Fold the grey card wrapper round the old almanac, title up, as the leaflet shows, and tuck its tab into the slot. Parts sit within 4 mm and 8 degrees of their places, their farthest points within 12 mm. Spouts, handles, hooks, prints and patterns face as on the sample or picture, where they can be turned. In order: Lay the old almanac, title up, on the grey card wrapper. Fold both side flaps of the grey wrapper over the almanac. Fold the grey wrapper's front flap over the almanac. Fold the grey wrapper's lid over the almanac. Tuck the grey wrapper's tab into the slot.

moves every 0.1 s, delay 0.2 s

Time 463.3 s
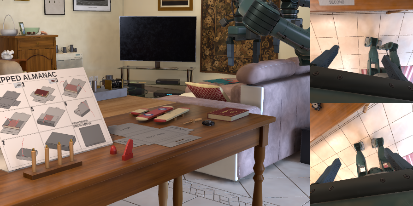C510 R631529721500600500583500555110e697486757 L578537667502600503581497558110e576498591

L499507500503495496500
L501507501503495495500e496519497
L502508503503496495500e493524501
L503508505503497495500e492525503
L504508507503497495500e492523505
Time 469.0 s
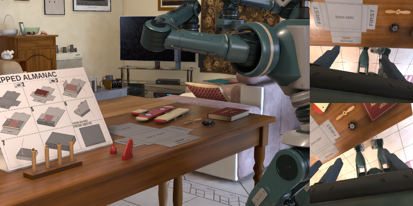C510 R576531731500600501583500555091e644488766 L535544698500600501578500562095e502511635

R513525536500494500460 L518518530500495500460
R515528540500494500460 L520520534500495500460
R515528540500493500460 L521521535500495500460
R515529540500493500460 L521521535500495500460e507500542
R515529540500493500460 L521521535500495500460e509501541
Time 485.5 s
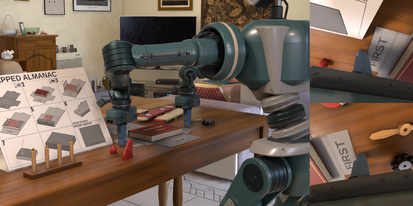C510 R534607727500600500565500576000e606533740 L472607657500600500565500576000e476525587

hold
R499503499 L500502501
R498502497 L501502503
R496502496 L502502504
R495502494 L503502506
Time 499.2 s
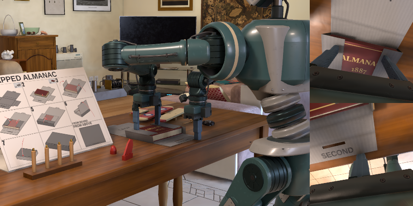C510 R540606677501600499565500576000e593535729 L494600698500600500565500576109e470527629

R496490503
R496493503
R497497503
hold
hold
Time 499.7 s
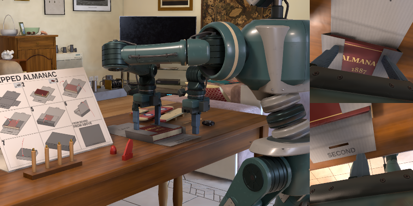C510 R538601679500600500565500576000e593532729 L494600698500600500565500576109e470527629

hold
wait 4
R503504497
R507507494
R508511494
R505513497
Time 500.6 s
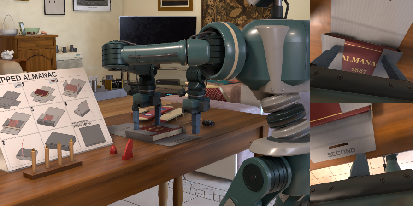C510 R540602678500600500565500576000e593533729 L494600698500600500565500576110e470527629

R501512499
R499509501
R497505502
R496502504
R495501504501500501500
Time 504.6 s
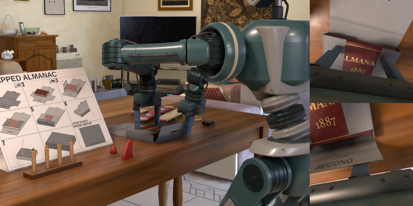C510 R532604684488599511565500576000e592530729 L494600699500600500565500576102e470526630

R501509499495500495500
R500506500497500497500
R500504500499500498500
hold
hold
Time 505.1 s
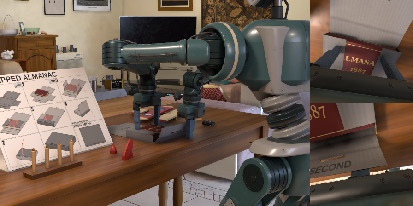C510 R533607683496600504565500576000e592533728 L494600699500600500565500576103e470526630

R501499500498500504500
R502493499496500508500
R502486500494501512500
R502482501493501514500
R502481505492501516500
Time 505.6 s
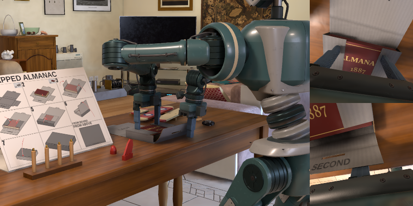C510 R534604683486599499565510575000e596532733 L494600699500600500565500576103e470526630

R501481508492502516500
R499484511491502516500
R496488513491502515500
R491492516492501511500
R487495518493500507500
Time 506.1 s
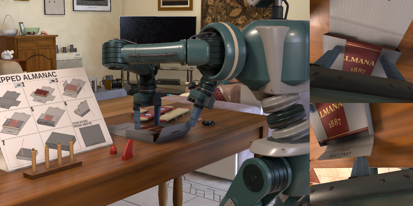C510 R534595687457589485560540570000e614534744 L494600699500600500565500576103e470526630

R484499517495500502500
R484502515496499498500
R486505512496497496500
R489507510495496495500
R492510508496496495500
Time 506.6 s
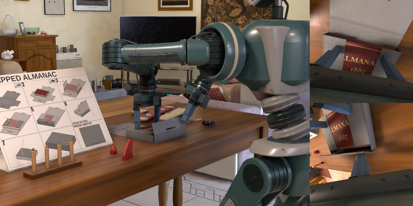C510 R527594695455586476557548566000e617535745 L494600699500600500565500576102e470526630

R493511506497497496500
R496511504498498497500
R500510501
R504508497
R508508494501501500500
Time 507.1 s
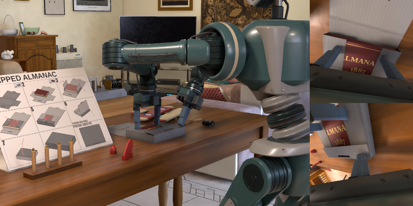C510 R525597697462587468556549566000e615538743 L494600699499600501565500576103e470526630

R510509492503502501500
R510510492504503503500
R509510492506504503500
R508510490508504502500
R506508488510503497500
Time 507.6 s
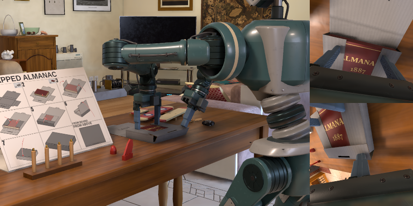C510 R529598693456586475556548567000e617537745 L494600699499600501565500576103e470526630

R505505486511501491500
R502505484511499488500
R501506486512499486500
R501507490512499486500
R500508493512499486500
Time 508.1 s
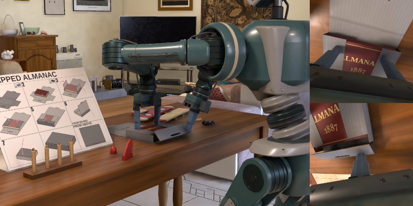C510 R532601687469595494563525574000e604532739 L494600699500600500565500576103e470526630

R501508496511500488500
R501506497509500491500
R500503499505500495500
hold
hold
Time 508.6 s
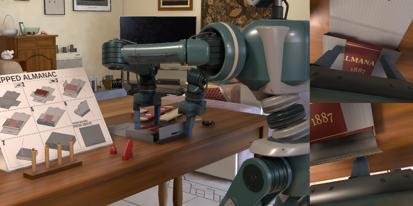C510 R532604684488599510565500576000e591530729 L494600699500600500565500576103e470526630

R498501502499500499500
R496501503
R494498505503500504500
R492494507507500509500
R491492508510500512500
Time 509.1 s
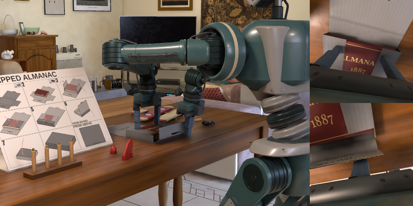C510 R531604685486598512565500576000e591529728 L494600699500600500565500576103e470526630

R490494509511500513500
R490497508510500512500
R490498508508500510500
R493496507506500506500
R495495505
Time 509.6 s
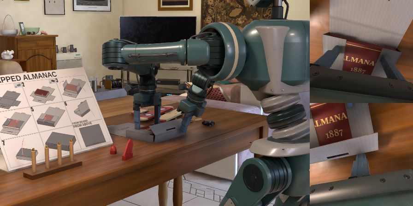C510 R526601689466590528565500576000e590525728 L494600699500600501565500576103e470526630

R495496505
R495499505
R497503503
R497505503
R497507503
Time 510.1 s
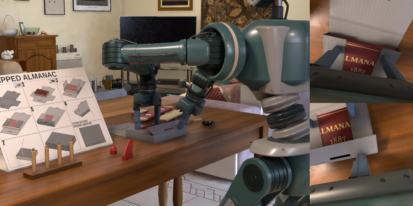C510 R524599691465588531565500576000e590524727 L494600699499600501565500576103e470526630

R498508502500500500500
hold
R498508502
hold
hold
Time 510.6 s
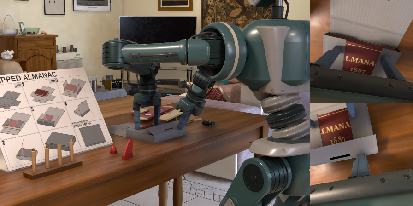C510 R524599691464588531565500576000e590524727 L494600699499600501565500576103e470526630

L501507499
R498509502 L501503499
L499496500
L497488501
L492484506500501500500
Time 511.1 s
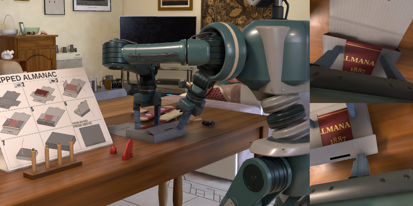C510 R524599691464588531565500576000e590524727 L494599699500600500565500576103e470526630

L487486511501500501493
L480492519501500502500
L473496524502500502476
L470498527502500502500
L470499527502500502460
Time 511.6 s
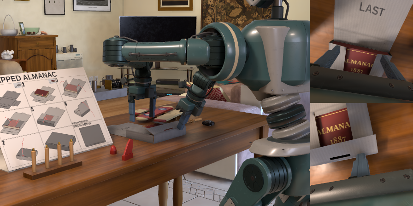C510 R524599691464588531565500576000e590524727 L486593706498600502565500576102e471524633

L471499528502500503500e505499520
L470501527503500503461e505498519
L470505526503500503500
L470509526503500503466
L470511526502500503500
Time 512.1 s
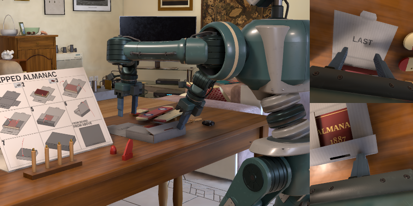C510 R524599691464588531565500576000e590524727 L471593720493600506565500576057e473525643

L471513525502500503471
L471513525503500503500
L472514524503500503478
L477515520502500502500
L484516514501500502488
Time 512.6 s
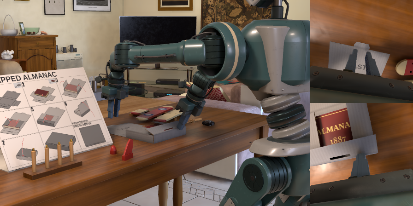C510 R524599691464588531565500576000e590524727 L455599733488599510565500576012e480530657

L491516507
L496515503
L499513501
L500510501
L500507501
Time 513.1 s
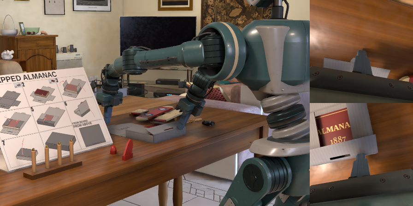C510 R524599691464588531565500576000e590524727 L451606737487599511565501576000e484535663

L499506501
hold
hold
L501504500
L503503499
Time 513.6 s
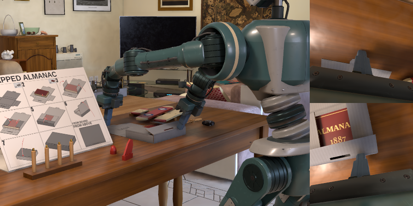C510 R524599691463588531565500576000e590524727 L451607737487599511565501576000e485536663

L505502498500499499500e496495494
L506502497
L504501497
L502501497
L503500497
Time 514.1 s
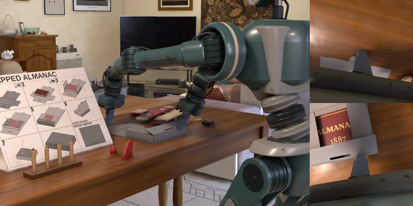C510 R524599691464588531565500576000e590524727 L453607736487598511565500576000e483534661

L503499497
L502498498499500499500
L502499499
L500500500
L498502501
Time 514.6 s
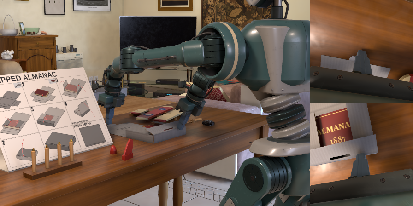C510 R524599691464588531565500576000e590524727 L453605736486598512564500576000e482533660

L498504501
L499506501
L501505499
L502503498
L503501497
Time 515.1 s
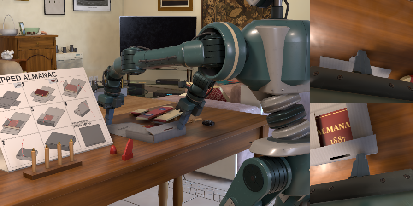C510 R524599691464588531565500576000e590524727 L453607736487598511564500576000e483534661

L504500496
L505499495
L506499495
L507499494
L508501494
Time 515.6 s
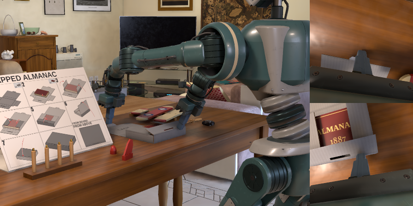C510 R524599691464588531565500576000e590524727 L454605736486598512564500577000e481533659

L507502494
L506502494
L505503495
L505505495
L503507496
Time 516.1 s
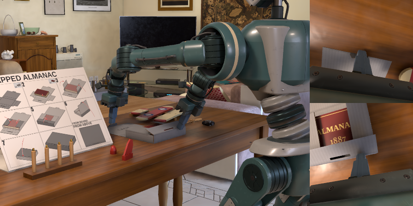C510 R524599691463588531565500576000e590524727 L458605733486598512565500576000e479532655

L502508498
L501506499
L501504500
L500500501
L500495503
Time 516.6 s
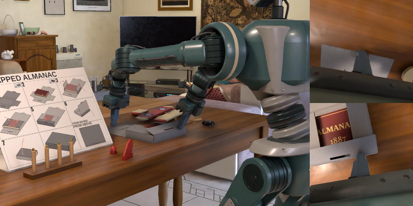C510 R524599691463588531565500576000e590524727 L458606732486598512564500577000e479532654

L499491509
L499491515
L500495519
L502500519
L505506516
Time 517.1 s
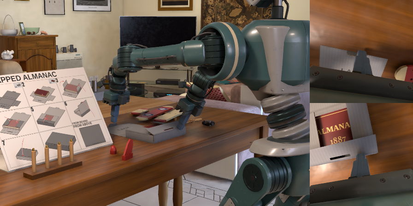C510 R524599691463588531565500576000e590524727 L459602737487599511564500576000e481532659

L506510513
L504511508
L502510504
L500508501
L499506500
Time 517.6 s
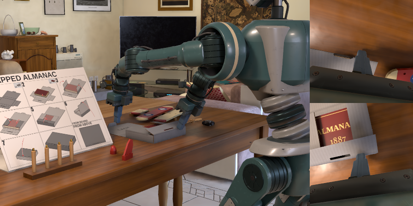C510 R524599691463588531565500576000e590524727 L462606742487599511564500577000e486535666

L498504500
hold
hold
L500503499e499496499
L501503497
L503503496
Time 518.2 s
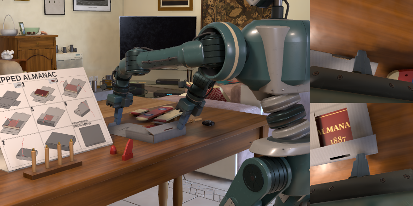C510 R524599691463588531565500576000e590524727 L462607742487599511564500576000e486535666

L504503495
L504503496
L504502496
hold
L504500497
